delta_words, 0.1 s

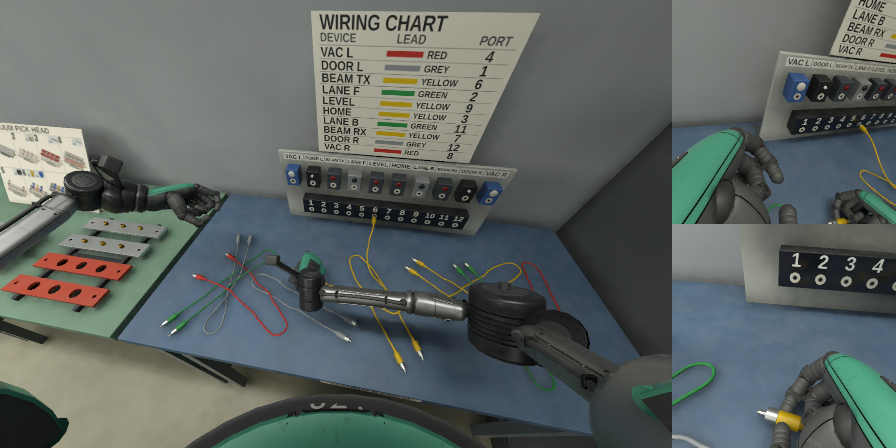R -121 584 366, -50 84 21, 38 -1 93, 1, tips 18 34 106, 19 56 108, 7 45 63, -10 41 57, -22 41 52. L -290 379 392, 73 65 -22, -24 -5 -97, 11, tips 17 -28 106, 17 -66 108, 6 -43 74, -10 -40 66, -22 -39 60. Base. Head 0 45. Camera 595, 0 72 70, 100 0 0

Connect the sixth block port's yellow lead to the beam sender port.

R right 1 up 29 close 1t501507496i502490494m500501500r499501498l500501499 L right 0 open 1t500501500i500500500m500500500r500500500l500500500 E500499
